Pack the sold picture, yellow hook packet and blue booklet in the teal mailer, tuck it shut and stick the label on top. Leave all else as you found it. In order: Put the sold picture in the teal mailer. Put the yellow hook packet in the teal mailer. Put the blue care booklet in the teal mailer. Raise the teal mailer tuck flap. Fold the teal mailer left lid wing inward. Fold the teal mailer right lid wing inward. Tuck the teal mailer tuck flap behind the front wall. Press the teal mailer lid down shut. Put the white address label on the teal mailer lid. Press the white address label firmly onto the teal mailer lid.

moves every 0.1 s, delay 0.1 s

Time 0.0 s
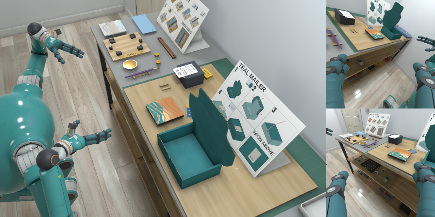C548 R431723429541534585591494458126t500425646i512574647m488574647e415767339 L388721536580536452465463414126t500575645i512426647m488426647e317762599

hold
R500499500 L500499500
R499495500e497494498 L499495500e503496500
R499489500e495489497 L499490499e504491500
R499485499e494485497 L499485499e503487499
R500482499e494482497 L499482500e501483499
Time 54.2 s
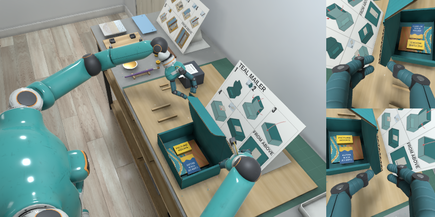C548 R565716390511576564593470520026t500478645i512521646m488521647e509697302 L528716472554577466423529443025t500522646i512479647m488479647e425694489

R495507512 L505506489
R496504508 L503505492
R498502504
L501501499
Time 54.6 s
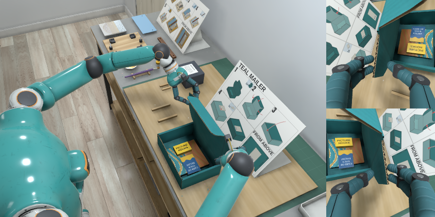C548 R562719395511576564594470519026t500478645i512521646m488521647e509698305 L530719467555576466423530443025t500522646i512479647m488479647e427696488

hold
L500500500
Rt500503500i500496500m500496500 Lt500495500i500504500m500504500
Rt500504500m500495500 Li500505500m500505500
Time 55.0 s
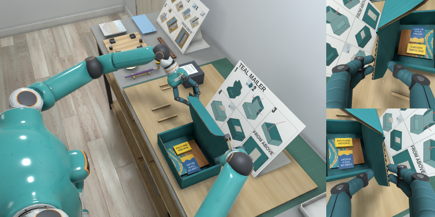C548 R562719396511576564594470519025t500478645i512521646m488521647e509699305 L531719467555576466423530443025t500521646i512479647m488480647e427696488

Rt500504500i500495500m500495500 Lt500495500i500505500m500505500
Rt500504500i500495500m500495500 Lt500495500i500505500m500505500
Rt500504500i500495500m500495500 Lt500495500i500505500m500505500
Rt500504500i500495500m500495500 Lt500495500i500505500m500505500
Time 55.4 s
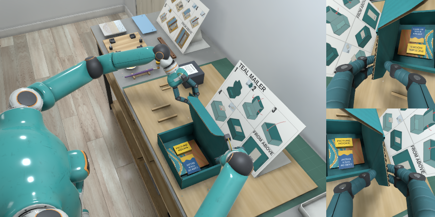C548 R562719396511576564594470519015t500483645i512515646m488515647e509699305 L530719467555576466423530443012t500515646i512485647m488485647e427696488

Rt500504500i500495500m500495500 Lt500495500i500505500m500505500
Rt500504500i500495500m500495500 Lt500495500i500505500m500505500
Rt500504500i500495500m500495500 Lt500495500i500505500m500505500
Rt500504500i500495500m500495500 Lt500499500i500505500m500505500
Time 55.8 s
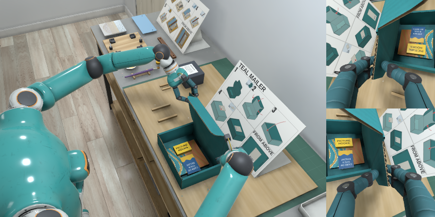C548 R562719396511576564594470519004t500488645i512510647m488509647e509699305 L530719467555576466423530443002t500509646i512491647m488491647e427696488

Rt500504501i500499500m500495500 Lt500493497i500505498m500505498
Rt500505498i500495498m500495498 Lt500482490i500513493m500513493
Rt500516491i500487493m500487493 Lt500472482i500520488m500521488
Rt500525483i500478488m500479487 Lt500470480i500522487m500522487
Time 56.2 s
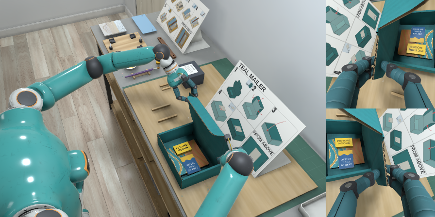C548 R562719395511576564594470519000t500491645i512507647m488507647e509699305 L530719467555576466423530443000t500507645i512493646m488493646e427696488

Rt500527482i500477487m500477487 L500499500500499500500t500471481m500523487
R499499499500504501500t500527483i500477487m500477487 L499499500500495501500t500472482i500522488
R498499499500509502500e500497492 L498499499499491502500
R496500499500514503500 L496499498498486502500e493496506
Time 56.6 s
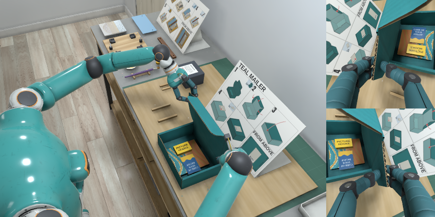C548 R562719396513577563595472515000t500493644i512506646m488506646e509699304 L530719466556577468426529439000t500507645i512493646m488493646e427696488

R495500499499517504500 L495500497497483503500e492495506
R493499499499518506500 L495499496496482504500
R492500499500517507500 L495500495495482504500
R492500499501517508500i500479489m500475486 L494500494494483504500
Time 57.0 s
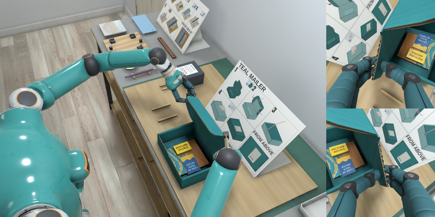C548 R560719395523578558597478492000t500493644i512505646m488507647e509697301 L528719465558578478442522422000t500507645i512494646m488492647e424694490

R491500500502517508500 L494500493493483504500
R489500501503517509500 L494500492492483503500
R489500502504516509500 L494500491491484503500i500520489m500526486
R488500503505516509500 L494500489490484502500
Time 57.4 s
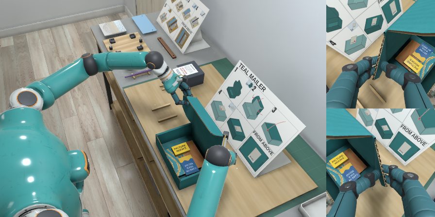C548 R556719394527580554594490467000t500493644i512505646m488508647e508697300 L526719463559580485463510408000t500507644i512494646m488491647e423694491

R488500504506516508500 L495501488490484501500
R488501505507516508500 L496501488490484499500
R489501506509515507500 L497502487489485498500
R489501507509515506500 L497502487489485497500
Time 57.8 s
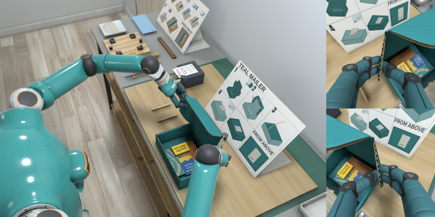C548 R552720396532578554583504445000t500492644i512505646m488507646e508699298 L523719459562578488486496401000t500507645i512494646m488492646e422696491

R489502507510515506500 L498502487489485496500m500523488
R490502507511515505500 L499503487489485495500e496508501
R490502507511514503500 L499503486490486494500
R489503507511513501500e496513496 L498505487492488492500
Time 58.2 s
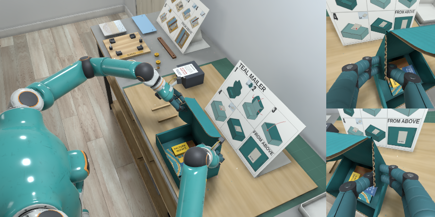C548 R548720398539573556568519429000t500491645i512505645m488506645e507703297 L522720455568572492509481402000t500508645i512494646m488494645e420699492

R489505505512511498500e495515493 L496507487494490490500
R486509501511506492500t500529481i500481490m500478488 L491510488499494487500t500471481m500521490
R484512497509502486500 L487514489504499485500
R484515496509500484500 L486517489506501483500
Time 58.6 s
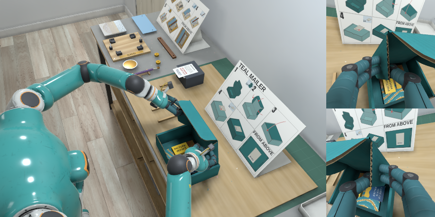C548 R542723398555557561560524424000t500491645i512505645m488506645e503713291 L518723451582557500517476404000t500508645i512494645m488494645e413709493

R484516496509499483500e477539483 L487519489506502482500e473547493
R485517496509499483500e469550488 L488520489506502483500e472559484
R487517496509499483500e461558492 L489520490507502483500e469562476
R489518496508499483500e453560495 L490521491507501482500e466559472
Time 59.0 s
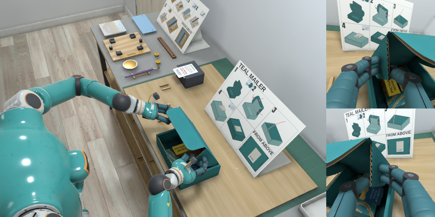C548 R537729395565537566565518426000t500491645i512505645m488506645e495726286 L513728448593537505512482402000t500508645i512494645m488494645e404724490

R489518496508499483500e451552496 L491522491507501482500e464554467
R490519497508500484500e453541496 L492523492507501484500e464549463
R491520497507500486500e457532497 L492523493506502487500e467539465
R493518498504499491500 L494521494503502492500e476524476
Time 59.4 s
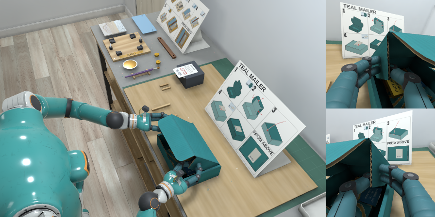C548 R532738393572511569568509427000t500491645i512505645m488506645e470751283 L509737446599511507508491401000t500508645i512494645m488493645e386751473

R495514500 L496517496
R497507501501498500500 Lt500470480i500520490
L500507497
R499502502t500529480i500482491
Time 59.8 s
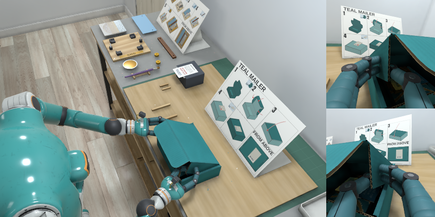C548 R531741393572508569569508428000t500491645i512505645m488506646e466754282 L507740445599507507508492401000t500508645i512494645m488493645e383754470

hold
R499501502t500523486i500486494m500483492
R499500502t500508496i500495498m500494497
R499499502t500499500i500501500m500501500
R498498501t500498500i500502500m500502500
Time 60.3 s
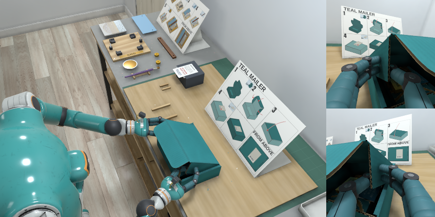C548 R531741393571508570569508428000t500490646i512505645m488507646e465754282 L507740445599507507508492401000t500508645i512494645m488493645e383754470

Rt500497500i500503501m500503500
R498499500t500496499i500504500m500503499
R497500500t500489500i500514501m500512500 Li500519491
R494500498497499500500t500482500i500525500m500523499
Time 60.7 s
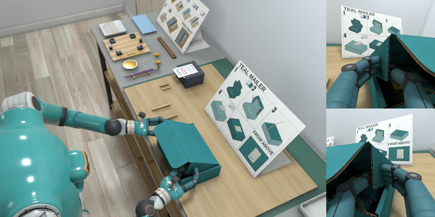C548 R530741393571508570570508429009t500486645i512510646m488512646e466754282 L507740445599507507508492401000t500508645i512494645m488493645e383754470

R491501496493499501500t500476500i500532499m500530498
R485499491490498503500t500478500i500524500m500524500
R481497486488496505500i500513501m500513501e520473478
R487495477487494508500i500504501m500504501
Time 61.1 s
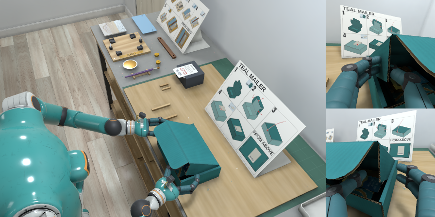C548 R524740390569518570571503430064t500460646i512541646m488541646e468750278 L507740445599508507507492401000t500508645i512494645m488493646e383754470

R495494471486493510500
R499491470486492511500
R500490474486490511500 Lt500469479i500517492
R501486486488488508500
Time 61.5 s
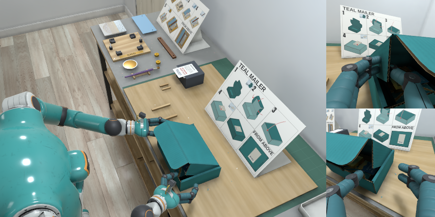C548 R522738377557542571578499437070t500456646i512543647m488543646e479728264 L508740445599508507507492401000t500508645i512494645m488493646e383754470

R502483498489486506500
R503482505490484505500
R504480507491484505500
R503480508491484505500
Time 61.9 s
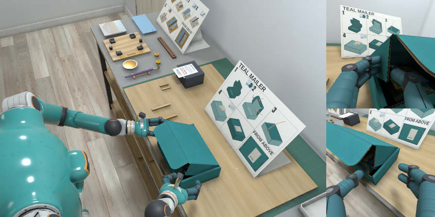C548 R523729377535559572591497458070t500456646i512543647m488543646e490698261 L507740445599508507507492401000t500508645i512494645m488493646e383754470

R503480509491484504500
R502481509491483504500
R502482510492483504500
R502485513494482503500
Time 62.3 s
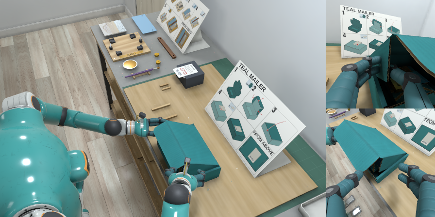C548 R523722380517569570598498478070t500456646i512543647m488543646e494692266 L507740445599508507507492401000t500508645i512494645m488493646e383754470

R501489516497482503500
R501493518500482502500
R501495520503481502500
R501497521504481502500
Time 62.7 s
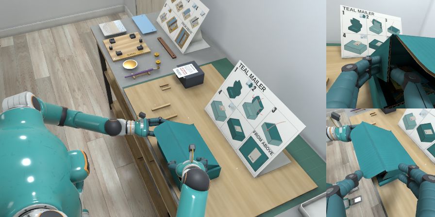C548 R523717387495572570600502506070t500456646i512543647m488543646e501693276 L507740445599508507507492401000t500508645i512494645m488493646e383754470

R502499521504482501500
R502499521505483501500
R501500522505483501500 Lt500469478i500516493
R500504523504484501500
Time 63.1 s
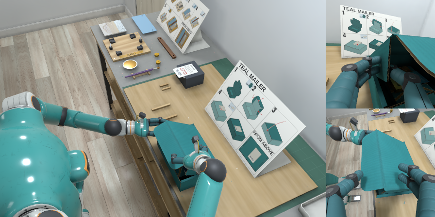C548 R523716396473566570594503533070t500456646i512543647m488543646e506699290 L507740445599508507507492401000t500508645i512494645m488493646e383754470

R498511522503486501500
R497516517502492501500
R496518512
R497516508
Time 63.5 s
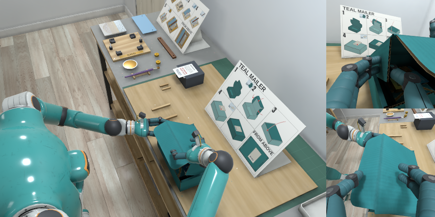C548 R522721405461563567587503549070t500456646i512543647m488543646e508703303 L507741445599508507507492401000t500508645i512494645m488493646e383754470

R498512505
R499506502
hold
hold
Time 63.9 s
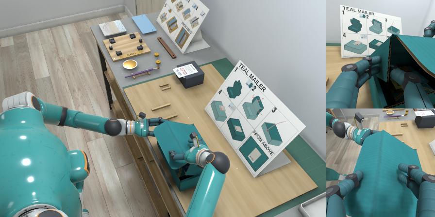C548 R521725407461563567588503548070t500456646i512543647m488543646e507706304 L507741445599508507507492401000t500508645i512494645m488493646e383754470

hold
L501501499t500483490i500508497m500512495
Lt500499500i500501500m500501500
L500500499t500501500i500499500m500499500
L498500499t500502500i500497500m500497500
L498500499t500503499i500496500m500496500
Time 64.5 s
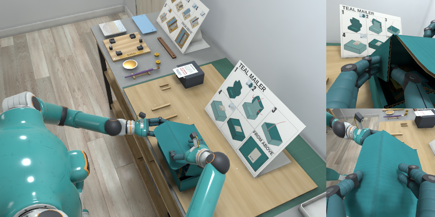C548 R521725407461563567588503548070t500456646i512543647m488543646e507706304 L507740445599508506507492401001t500511646i512493645m488491646e383754470

L497500499t500508499i500491500m500492500
L494500498502501502500t500516499i500483501m500484500
L490501497504502505500t500520500i500479501m500481500
L483499497505503509500i500484501
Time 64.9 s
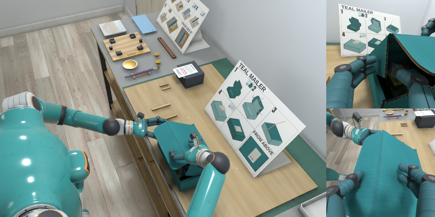C548 R521725407461563567588503548070t500456646i512543647m488543646e507706304 L505741443599512505506495400032t500525645i512477646m488477646e382752472

Rt500501500 L475496499505504511500e493472531
L468494514503503512500m500496500e483462537
L468493531501501512500e475453539
L485496542499499513500e485447537
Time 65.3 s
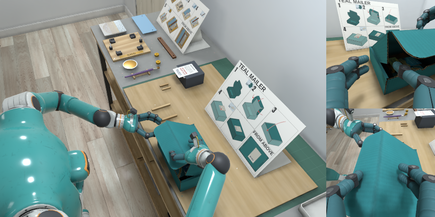C548 R521725407461563567588503548070t500456646i512543647m488543646e507706304 L492739449596528502502500400048t500533646i512469646m488468646e374736487

L505499547499498515500
L522501546499497516500
L531501540498497516500
L538499526498496517500
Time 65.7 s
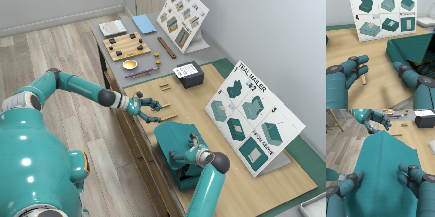C548 R521725407461563567588503548070t500456646i512543647m488543646e507706304 L499739468587549505506499400048t500533646i512469646m488468646e381717498

Rt500499500 L541496512499496518500e560479499
L544493498499497519500
L546491489499497519500
L547493482499496519500
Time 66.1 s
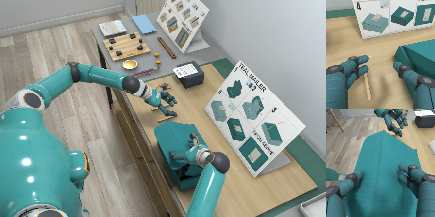C548 R521725407461564567588503548070t500456646i512543647m488543646e507706304 L515737470573568507511498401048t500533646i512469646m488468646e401711497

L547495479500496518500
L545500473500496515500
Rt500501500 L541506468499496513500
L538511465499496511500
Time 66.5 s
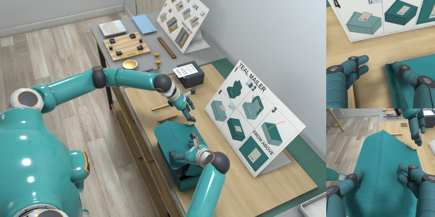C548 R521725407461563567588503548070t500456646i512543647m488543646e507706304 L534737460552585509517499401048t500533646i512469646m488468646e432705482

L535513465499496508500e542487448
L527518469500496506500e531492454
L519521475500497504500e521499463
L509525484e510507478
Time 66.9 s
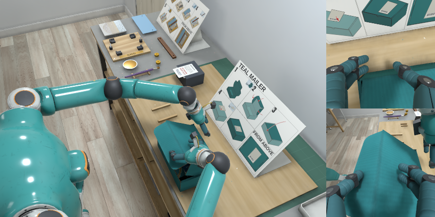C548 R521725407461563567588503548070t500456646i512543647m488543646e507706304 L548744445540591509522500402048t500533646i512469646m488468646e451699460

L503520491
L499517495
L498514496
Rt500499500 L500506497
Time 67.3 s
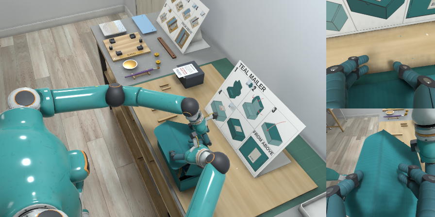C548 R521725407461563567588503548070t500456645i512543647m488543646e507706304 L549753441540591510523500403048t500533646i512469646m488468646e453704454

hold
hold
hold
R500503495503500494500t500508500i500492500m500491500
R500506491505501488500t500512500i500488500m500488500
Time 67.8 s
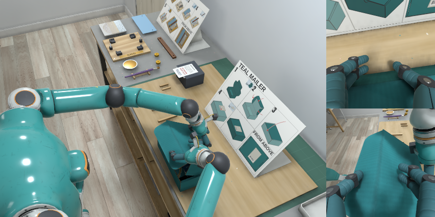C548 R521725407462563567588502548070t500456645i512543647m488543646e507707303 L549753441540591509523500403048t500533645i512469646m488468646e453704453

R501508492506501485500t500512500i500488500m500488500
R501508496507500484500t500504499i500498499m500496499
R501509499507499483500t500502499i500501499e495504482
R501508500507499483500t500507499i500497499m500494499
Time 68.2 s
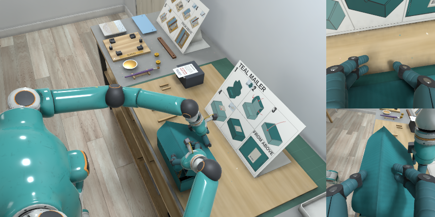C548 R521728404474564573586481547052t500464646i512532647m488535647e505709296 L549753441540591509523500403048t500533645i512469646m488468646e453704453

R502507499506499485500
R503505499505499487500i500496500 Lt500499500
R503505500504499488500t500505499i500497500m500497500
R503505501504500489500
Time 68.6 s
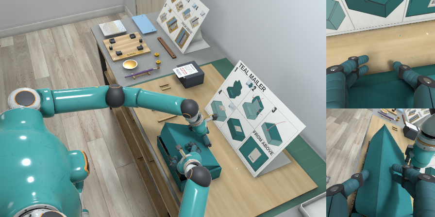C548 R521731404488561578577456546044t500469645i512529646m488530646e503711289 L549753441540591509523500403048t500533645i512469646m488468646e454704453

Ri500498500m500497500
R503502500501500498500t500504500i500498500
Rt500507499i500495499m500495499
Rt500508499i500495499m500494499
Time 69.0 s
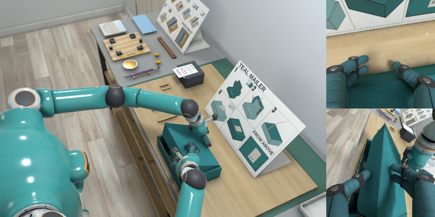C548 R521731405492559580574449545040t500471644i512527646m488528646e502712288 L549753441540591509523500403047t500533645i512469646m488468646e454704453

Rt500509498i500495499m500493499
Rt500509498i500495500m500492499 Lt500501500
hold
Rt500505499i500500501m500495499
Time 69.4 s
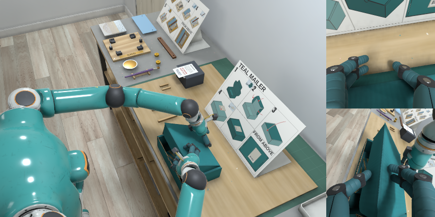C548 R522731405492559580574449545034t500473644i512522645m488526646e502712288 L549753441540591509523500403047t500533645i512469646m488468646e454704453

Rt500503500i500502501m500496500
Rt500502500i500504501m500497500 Lt500499500i500501500m500501500
R500505499501500497500t500501500m500498500 Lt500490500i500509500m500510500
R498510498502500494500t500501500i500503500m500499500 Lt500488500i500511500m500511500
R497513498503500492500i500502500 Lt500498499i500501500m500501500
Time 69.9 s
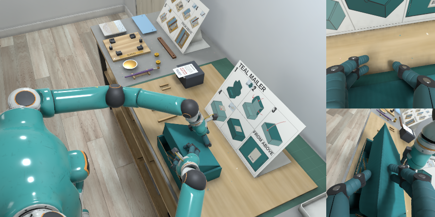C548 R522732405493558581572447544036t500473645i512523646m488527646e502712288 L549753441540591509523500403043t500531646i512471646m488470646e454704453

R497514498504500491500t500501500i500502500 L500501501t500489497i500508498m500508498
R497514498504500491500m500499500 Lt500479492i500516495m500516495
R497514499504500491500t500501500 Lt500470487i500524492m500524492
R498511499501500497500t500501500 Li500519493m500519493
